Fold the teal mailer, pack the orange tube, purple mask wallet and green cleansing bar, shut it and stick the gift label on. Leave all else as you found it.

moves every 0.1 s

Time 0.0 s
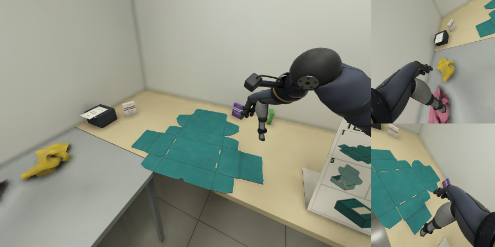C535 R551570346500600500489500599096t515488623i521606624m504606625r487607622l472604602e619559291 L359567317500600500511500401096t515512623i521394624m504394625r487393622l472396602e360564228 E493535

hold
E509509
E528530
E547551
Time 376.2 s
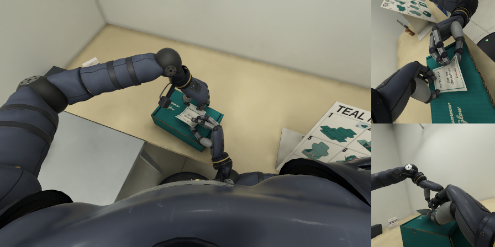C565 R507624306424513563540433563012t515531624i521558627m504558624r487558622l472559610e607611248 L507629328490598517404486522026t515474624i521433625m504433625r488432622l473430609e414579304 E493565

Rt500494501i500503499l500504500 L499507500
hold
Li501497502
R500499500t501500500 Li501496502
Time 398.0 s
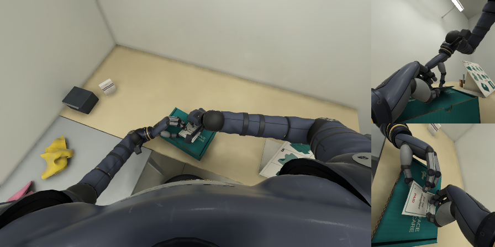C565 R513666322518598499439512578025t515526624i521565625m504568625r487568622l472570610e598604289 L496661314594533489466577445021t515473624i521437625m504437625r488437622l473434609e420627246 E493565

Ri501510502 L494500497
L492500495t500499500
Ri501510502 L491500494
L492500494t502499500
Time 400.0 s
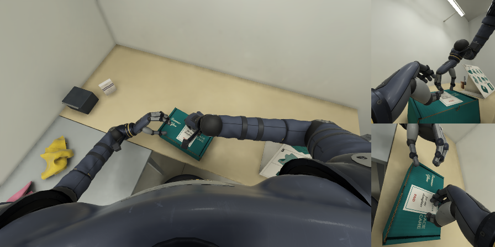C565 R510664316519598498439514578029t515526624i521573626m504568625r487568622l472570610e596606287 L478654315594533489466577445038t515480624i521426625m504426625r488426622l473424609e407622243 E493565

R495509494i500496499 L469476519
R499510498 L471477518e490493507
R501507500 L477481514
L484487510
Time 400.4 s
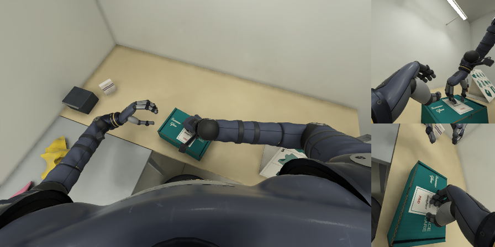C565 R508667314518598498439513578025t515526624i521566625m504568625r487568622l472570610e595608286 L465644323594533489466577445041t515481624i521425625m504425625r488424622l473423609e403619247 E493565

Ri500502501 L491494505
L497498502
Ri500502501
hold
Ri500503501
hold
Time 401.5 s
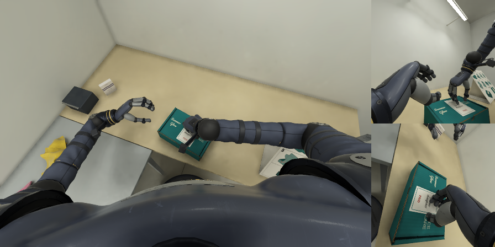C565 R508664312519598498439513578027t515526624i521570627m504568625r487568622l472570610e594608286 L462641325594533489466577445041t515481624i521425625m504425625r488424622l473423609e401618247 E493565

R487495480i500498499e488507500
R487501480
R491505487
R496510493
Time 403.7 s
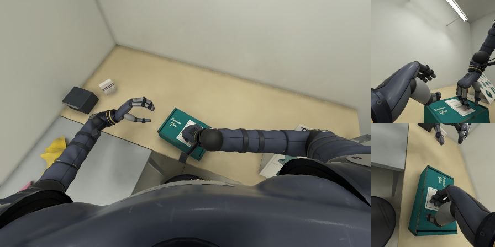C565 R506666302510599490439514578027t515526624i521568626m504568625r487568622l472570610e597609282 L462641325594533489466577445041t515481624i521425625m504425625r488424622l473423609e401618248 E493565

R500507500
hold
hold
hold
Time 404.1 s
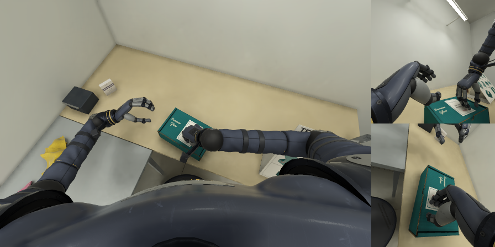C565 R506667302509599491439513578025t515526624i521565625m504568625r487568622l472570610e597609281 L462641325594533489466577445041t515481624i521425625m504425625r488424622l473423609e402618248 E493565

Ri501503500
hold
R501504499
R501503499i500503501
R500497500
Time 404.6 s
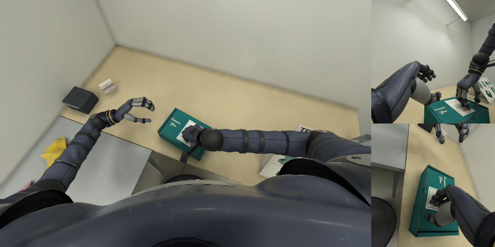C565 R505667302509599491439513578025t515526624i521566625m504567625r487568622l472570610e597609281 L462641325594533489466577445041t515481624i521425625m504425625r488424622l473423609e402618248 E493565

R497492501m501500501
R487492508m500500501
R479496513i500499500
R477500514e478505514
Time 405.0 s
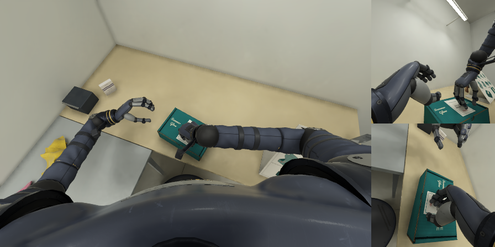C565 R501665305510599490439514578027t515526624i521569626m504568626r487568622l472570610e592611284 L462641325594533489466577445041t515481624i521425625m504425625r488424622l473423609e401618248 E493565

R481503512
R489507507i500499500
R497509502
R501507499
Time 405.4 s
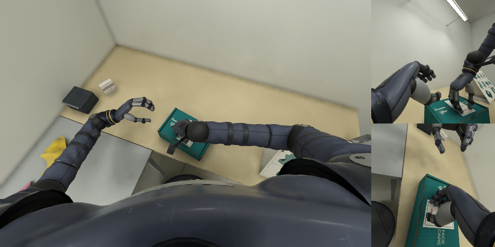C565 R496667308510599490439514578026t515526624i521567626m504567626r487568622l472570610e587612287 L462641325594533489466577445041t515481624i521425625m504425625r488424622l473423609e402618247 E493565

hold
Rm500501500
hold
Ri500501500
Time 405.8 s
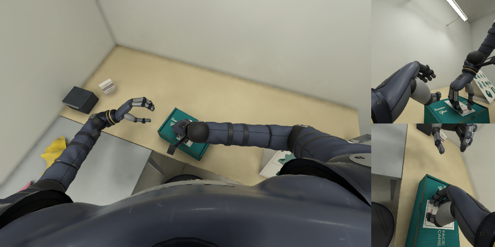C565 R495667308509599491439513578025t515526624i521566625m504567625r487568622l472570610e587612287 L462641325594533489466577445041t515481624i521425625m504425625r488424622l473423609e402618248 E493565

R502503499
R502498499i500502500m501501500
R504492502
R508492511
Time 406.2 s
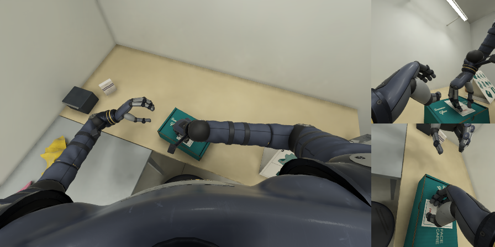C565 R496665309510599490439514578026t515526624i521568625m505568625r487568622l472570610e587611287 L462641325594533489466577445041t515481624i521425625m504425625r488424622l473423609e402618248 E493565

R512496519
R516499524i500499500m499500500
R517500525
R515501523
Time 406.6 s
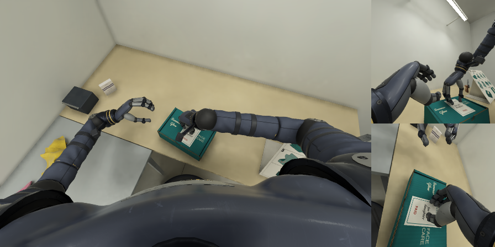C565 R503665319510599490439514578026t515526624i521567625m504568625r487568622l472570610e592607289 L462641325594533489466577445041t515481624i521425625m504425625r488424622l473423609e401618247 E493565

R512503519
R507506511
R502508504
R500506499e499500501
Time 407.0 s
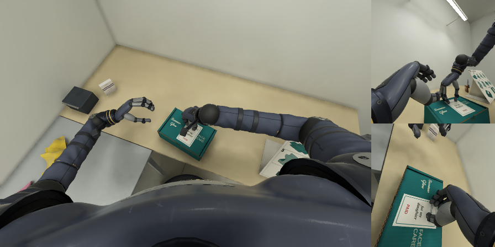C565 R505666324509599490439513578024t515526624i521565625m504566624r487568622l472570610e594605290 L462641325594533489466577445041t515481624i521425625m504425625r488424622l473423609e401618248 E493565

hold
Ri500502501
hold
Ri500503501m501502501
R501503498
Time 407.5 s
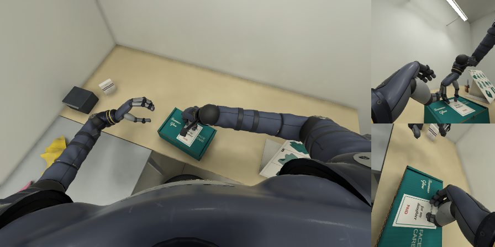C565 R505666324509599491439513578024t515526624i521565625m504566625r487568622l472570610e594605291 L462641325594533489466577445041t515481624i521425625m504425625r488424622l473423609e401618248 E493565

R502499498i501504501
R505494496m500502501
R512494492
R519497487i500499500m499500500
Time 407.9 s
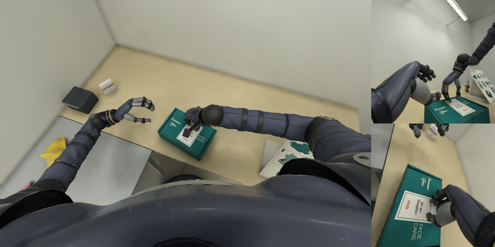C565 R509665321510599490439514578027t515526624i522569626m504568626r487568622l472570610e597604289 L462641325594533489466577445041t515481624i521425625m504425625r488424622l473423609e402618247 E493565

R521500486
R519502488m500499500
R511507493
R504509498
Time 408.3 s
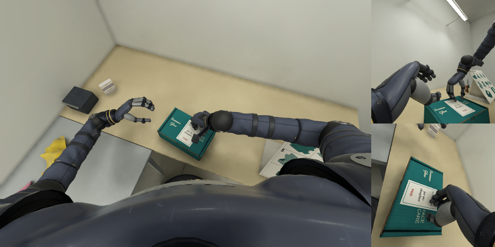C565 R515666317509599491439513578026t515526624i521567626m504567625r487568622l472570610e603602285 L462641325594533489466577445041t515481624i521425625m504425625r488424622l473423609e401618248 E493565

R500507500
Rm500501500
hold
Ri500502500m500502500
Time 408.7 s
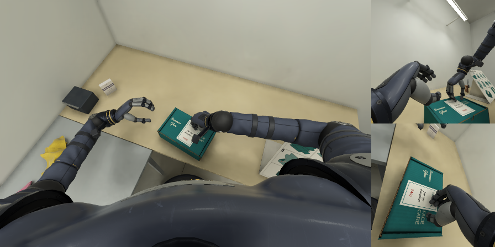C565 R515666318509599491439513578025t515526624i521566625m504566625r487568622l472570610e604602285 L462641325594533489466577445041t515481624i521425625m504425625r488424622l473423609e401618248 E493565

Ri500503500
Rm500502501
Ri500503501
hold
Rm500503501
Ri499504501
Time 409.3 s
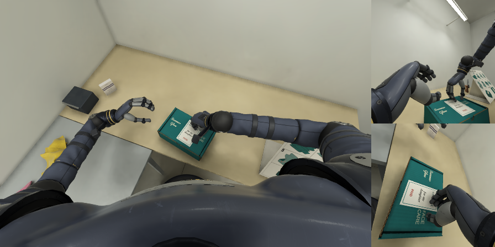C565 R515666317509599491439513578025t515526624i521566625m504567625r487568622l472570610e604602285 L462641325594533489466577445041t515481624i521425625m504425625r488424622l473423609e401618248 E493565

R501503499t500495500i499509501m499508501r500505500l500506499
R502498499t500486501i499520501m499519501r501512500l500514500
R504492499t500483501i500528500m500521501r501516500l501514500
R509486500i500525498m500521499r500513500
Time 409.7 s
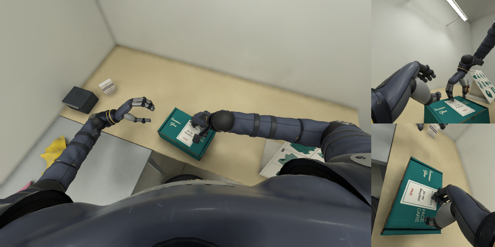C565 R516664317510599490439514578059t515513625i520589626m504586626r488581622l472583610e604601284 L462641325594533489466577445041t515481624i521425625m504425625r488424622l473423609e401618247 E493565

R515481500i501506499m501505499l501504500
R522476499i501494500m500498499l500503500
R528471499l500503500e527471496
R531470499
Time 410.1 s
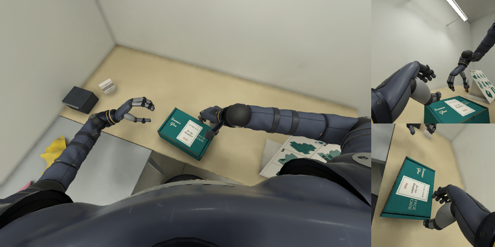C565 R527653317510599491439513578063t515508625i521587625m504587625r487586622l473588610e613592283 L462641325594533489466577445041t515481624i521425625m504425625r488424622l473423609e401618248 E493565

R529472499i500498500
R522477499
R515484499
R508492500
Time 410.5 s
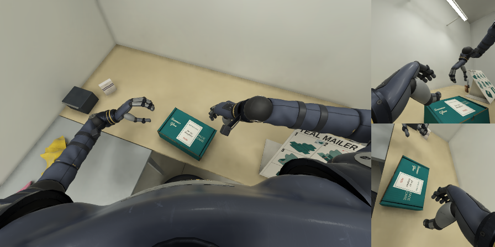C565 R535644316510599490439514578063t515508625i521586625m504586625r487586622l473588610e622581279 L462641325594533489466577445041t515481624i521425625m504425625r488424622l473423609e401618248 E493565

hold
hold
hold
hold
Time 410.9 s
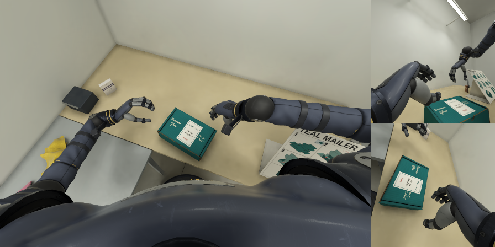C565 R536644316510599490439514578063t515508625i521586625m504586625r487586622l473588610e623580279 L462641325594533489466577445041t515481624i521425625m504425625r488424622l473423609e401618247 E493565

hold
hold
hold
hold
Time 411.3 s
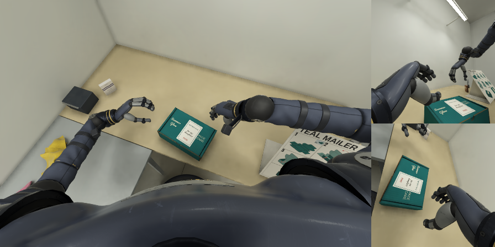C565 R536644316510599490439514578063t515508625i521586625m504586625r487586622l473588610e623581279 L462641325594533489466577445041t515481624i521425625m504425625r488424622l473423609e401618247 E493565

done
